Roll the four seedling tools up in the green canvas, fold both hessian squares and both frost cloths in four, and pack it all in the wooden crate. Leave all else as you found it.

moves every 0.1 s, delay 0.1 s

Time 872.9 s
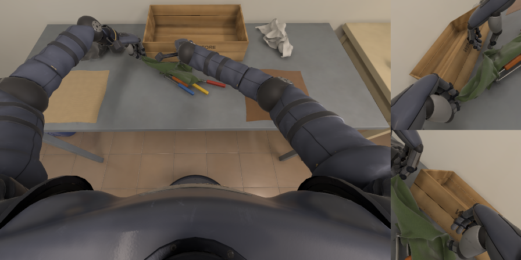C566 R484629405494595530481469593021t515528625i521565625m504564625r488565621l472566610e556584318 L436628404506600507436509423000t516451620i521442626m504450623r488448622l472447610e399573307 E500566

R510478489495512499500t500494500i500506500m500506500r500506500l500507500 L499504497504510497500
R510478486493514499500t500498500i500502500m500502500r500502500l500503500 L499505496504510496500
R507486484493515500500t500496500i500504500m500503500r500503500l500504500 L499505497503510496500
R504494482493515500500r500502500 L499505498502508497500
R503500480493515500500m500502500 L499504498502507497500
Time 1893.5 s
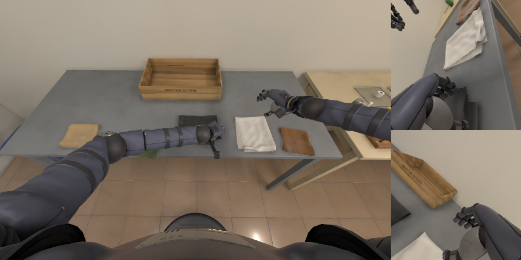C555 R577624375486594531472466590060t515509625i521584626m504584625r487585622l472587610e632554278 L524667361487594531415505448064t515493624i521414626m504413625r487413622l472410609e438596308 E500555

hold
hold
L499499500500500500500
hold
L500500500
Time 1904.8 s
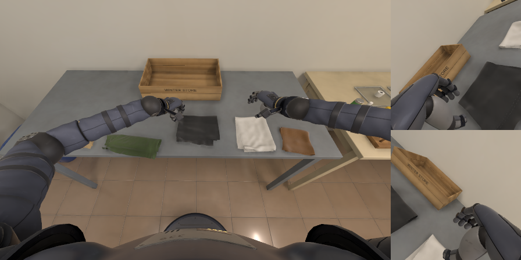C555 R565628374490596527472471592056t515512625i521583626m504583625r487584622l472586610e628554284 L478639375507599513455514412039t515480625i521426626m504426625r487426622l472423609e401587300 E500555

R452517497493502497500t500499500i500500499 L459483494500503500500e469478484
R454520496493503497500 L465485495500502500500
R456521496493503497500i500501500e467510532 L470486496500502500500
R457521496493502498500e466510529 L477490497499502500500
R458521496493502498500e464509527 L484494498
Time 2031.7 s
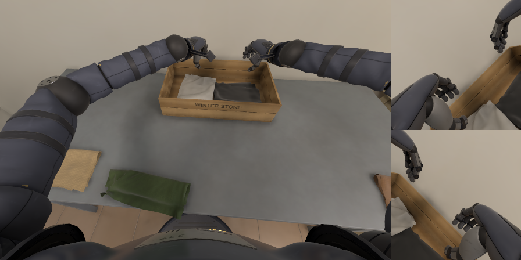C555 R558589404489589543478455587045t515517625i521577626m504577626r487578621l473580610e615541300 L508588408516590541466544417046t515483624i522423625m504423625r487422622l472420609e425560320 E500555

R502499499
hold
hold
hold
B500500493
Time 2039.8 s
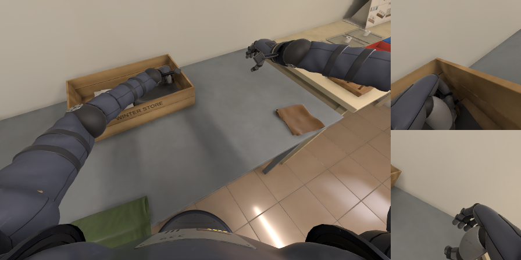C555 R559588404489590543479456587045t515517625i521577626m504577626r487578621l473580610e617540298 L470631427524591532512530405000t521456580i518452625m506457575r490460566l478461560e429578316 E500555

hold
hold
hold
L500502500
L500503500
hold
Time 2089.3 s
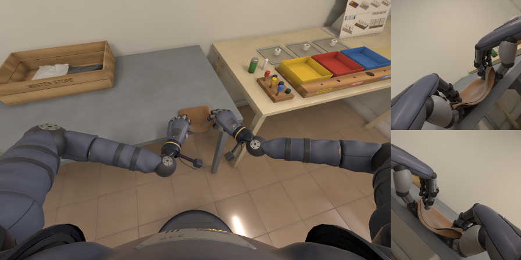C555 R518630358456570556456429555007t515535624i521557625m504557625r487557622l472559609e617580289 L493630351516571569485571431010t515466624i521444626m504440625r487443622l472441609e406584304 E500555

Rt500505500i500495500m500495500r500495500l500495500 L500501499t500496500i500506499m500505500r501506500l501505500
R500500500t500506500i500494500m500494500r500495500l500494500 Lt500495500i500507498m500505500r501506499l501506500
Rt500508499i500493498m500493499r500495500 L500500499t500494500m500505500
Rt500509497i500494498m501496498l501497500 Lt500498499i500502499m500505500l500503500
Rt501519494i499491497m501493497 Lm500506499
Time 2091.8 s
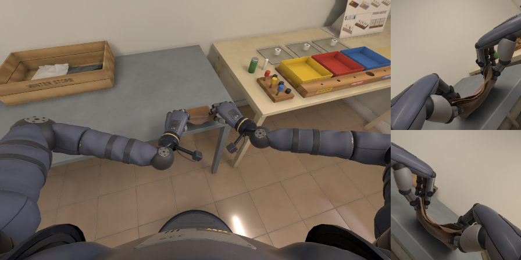C555 R519620360458574553455432558000t515537626i520553626m504553627r487547622l473549609e619572291 L492620353515573566484568429000t515463625i522447626m503447626r488453621l472451609e403577306 E500555

R497483512497499497500e497478513 L497484511496499501500
R497479515496500497500e496474514 L497480513495500501500e495479505
R497477515496500496500e494470515 L496477514495500501500e494475505
R497476513496500496500e492466515 L495475514495500501500
R496475512495501496500e491465514 L495474513494501501500
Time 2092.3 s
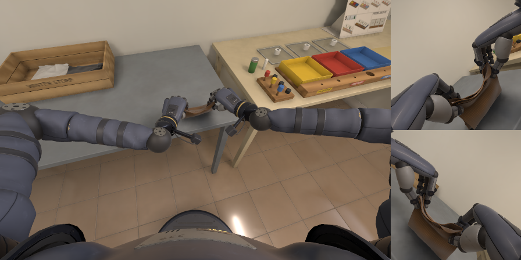C555 R517609367462579547450439562000t515538626i520553626m504553627r487547622l473549609e616557299 L490609360513579560483561423000t515463625i522447626m503447626r488453621l472451609e400566308 E500555

R496474512495502496500e490462514 L495474512493501502500
R496473511494503495500 L494473513493501502500
R496471510494504495500 L494471514492502502500
R496471509493505495500 L495471512492503502500
R497470507493505495500e478446503 L496470510492503502500
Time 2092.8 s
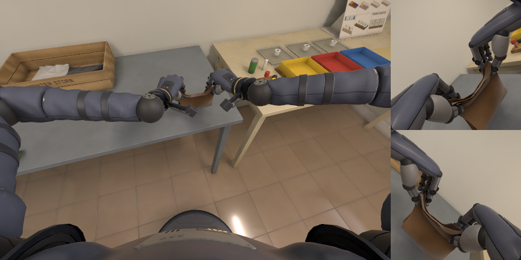C555 R515597372470586541449450570000t515538626i520553626m504553627r487547622l473549609e611540304 L487596366512587548479550416000t515463625i522447626m503448626r488453621l472451609e397555308 E500555

R498469503494505495500 L497470506493503502500
R500469500495506496500 L498469502494504502500e496473496
R501469496495507497500e487464491 L500468501495504502500e498472497
R501470494496508497500e493474490 L500469501496505502500e498476496
R502472492496507497500e498481490 L500472501496505502500
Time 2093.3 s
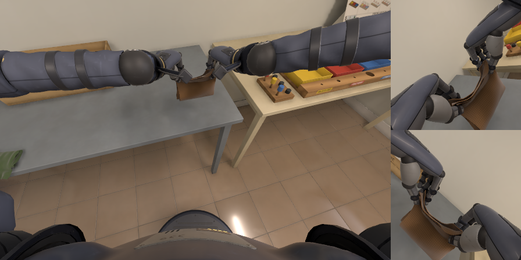C555 R515577372481592534456461581000t515538626i520553626m504553627r487547622l473549609e601511302 L487577368513592536470538413000t515463625i522447626m503448626r488453621l472451609e395537306 E500555

R501475491497506498500e500486491 L499475501497505502500
R502481492498506499500e502493494 L499481500498504501500
R502487493498504499500e502495495 L499487500498502501500
R501493496499502499500 L499493501499501501500
hold
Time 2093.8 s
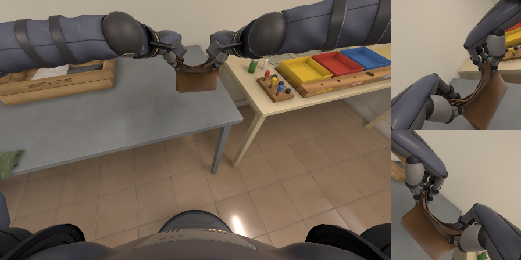C555 R516568368486594531463466586000t515538626i520553626m504553627r487547622l473549609e601507298 L487568368514594531463534413000t515463625i522447626m503448626r488453621l472451609e395531304 E500555

hold
hold
hold
R501500500
hold
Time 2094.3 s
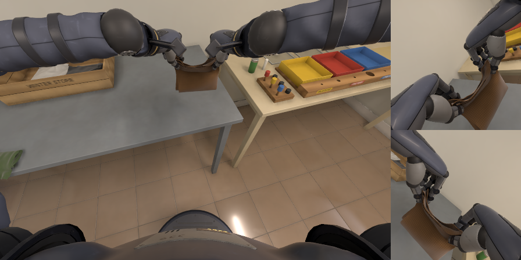C555 R516568368487594531463466586000t515538626i520553626m504553627r487547622l473549609e601507298 L487568368514594531463534414000t515463625i522447626m503448626r488453621l472451609e395531304 E500555

Rt502526490
hold
hold
hold
B500500503
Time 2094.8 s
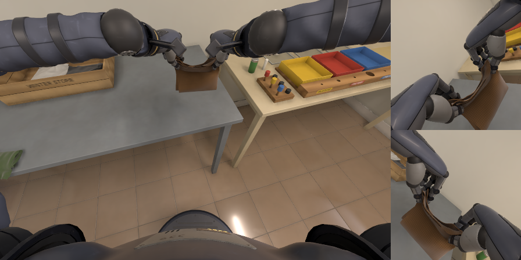C555 R516568368487594531463466586000t515538626i520554626m504553627r487547622l473549609e601506298 L487568368514594531463534413000t516463625i522447626m503448626r488453621l472451609e395531304 E500555

B501500508
B502500514
B502500520
B503500526
R499500500 B504500531
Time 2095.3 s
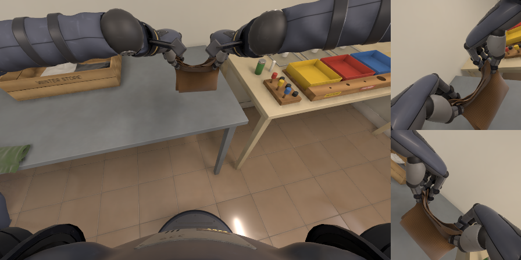C555 R516568368487594531463466586000t515538626i520554626m504553627r487547622l473549609e601506298 L487568368514594531463534413000t515463625i522447626m503448626r488453621l472451609e395531304 E500555

B504500536
L497502501 B505500541
B505500546
B506500551
B507500556
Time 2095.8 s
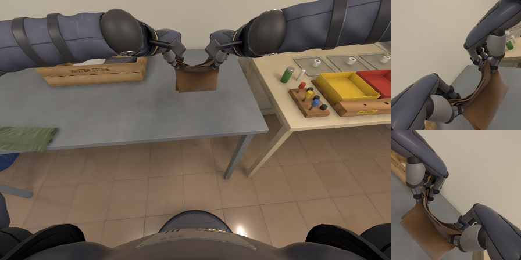C555 R515568368487594531463466586000t515538626i520554626m504553627r487547622l473549609e601506298 L487568368514594531463534413000t515463625i522447626m503448626r488453621l472451609e395531304 E500555

L497501501 B507500560
R499501501 B507500563
B508501567
B508501571
B508501573
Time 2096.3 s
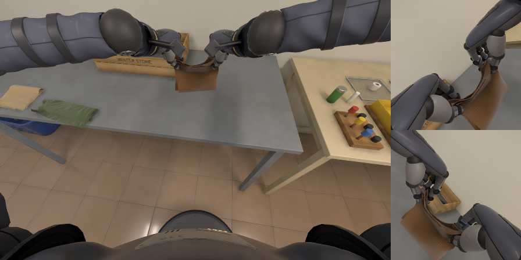C555 R515568368487594531463466586000t515538626i520554626m504553627r487547622l473549609e600506298 L487568368514594531463534413000t515463625i522447626m503448626r488453621l472451609e394531304 E500555

L498501500 B509501575
B510501578
B509501580
B509501581
B510501582
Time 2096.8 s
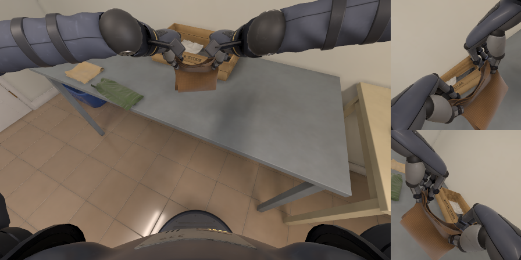C555 R515568368487594531463466586000t515538626i520554626m504553627r487547622l473549609e600506298 L487568368514594531463534413000t515463625i522447626m503448626r488453621l472451609e394531303 E500555

L498501500 B510501583
B510501584
R500500500 B510501583
B509501583
B509501582
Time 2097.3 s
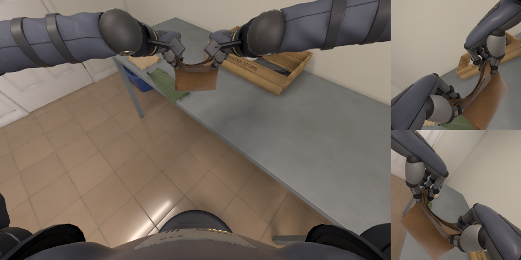C555 R515568368487594531463466586000t516538626i520554626m504553627r487547622l473549609e603506294 L487568368514594531463534413000t515463625i522447626m503448626r488453621l472451609e397531306 E500555

B509501581
B509501579
B509501577
B509501574
B509501572
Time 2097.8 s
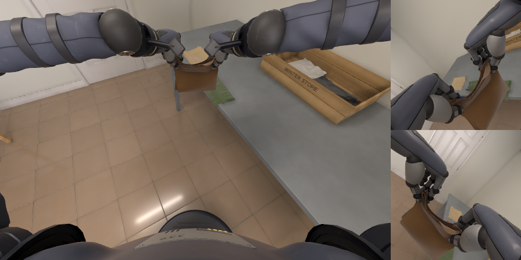C555 R515568368487594531463466586000t516538626i520554627m504553627r487547622l473549609e600506298 L487568368514594531463534413000t515463625i522447626m503448626r488453621l472451609e394531304 E500555

B508501569
B507501565
B507501562
B507501558
R501500500 B506501553
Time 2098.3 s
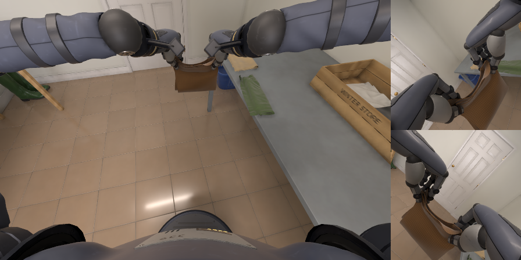C555 R515568368487594531463466586000t516538626i520554627m504553627r487547622l473549609e602506296 L487568368514594531463534413000t515463625i522447626m503448626r488453621l472451609e396531306 E500555

B505501549
L500501500 B505501544
B505501539
B504501534
B503501529
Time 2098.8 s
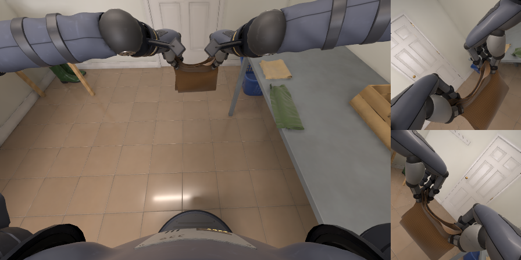C555 R515568368487594531463466586000t516538626i520554627m504553627r487547622l473549609e601506298 L487568368514594531464534413000t515463625i522447626m503448626r488453621l472451609e395531304 E500555

R502500500 L500501500 B502501523
B502501518
L501501500 B501501512
L500501501 B500501506
B501501500
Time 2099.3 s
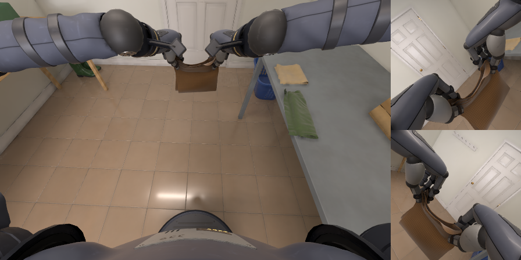C555 R516568368487594531463466586000t516538626i520554627m504553627r487547622l473549609e601506298 L487568368514594531464534413000t515463625i522447626m503448626r488453621l472451609e395531304 E500555

B503501495
B505501486
R501501501 B508500478
R502501501 L501501501 B511500470
B513500463
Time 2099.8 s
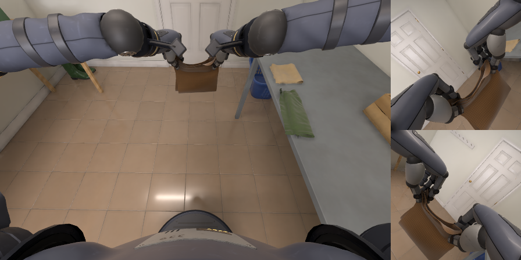C555 R516568368487594531463466586000t516538626i520554627m504553627r487547622l473549609e601507298 L487568368514594532464534413000t515463625i522447626m503448626r488453621l472451609e395531304 E500555

R502501501 B516500456
B518500450
L500501501500500500500 B521499443
R502501500 B523499436
B525499431
